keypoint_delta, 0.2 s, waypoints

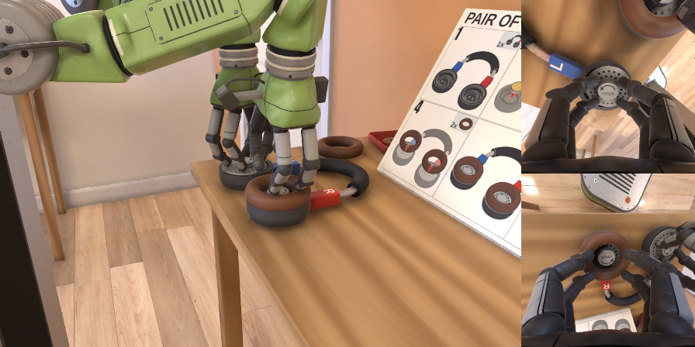R 19 246 611, -9 97 23, -35 -24 90, 40, tips 18 -27 146, 18 28 147, -18 28 147, -18 -28 146. L -36 270 738, 1 100 0, -68 1 -74, 26, tips 18 21 146, 18 -21 147, -18 -21 146, -18 21 146. Base. Camera 317, -1 38 93, 100 3 0

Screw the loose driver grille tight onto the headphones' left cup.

R499507499500502497496497508t500494502i500501500m500501500r500497502 L500504501496500496502500503t500500500i500500500m500500500r500501500 B500500500
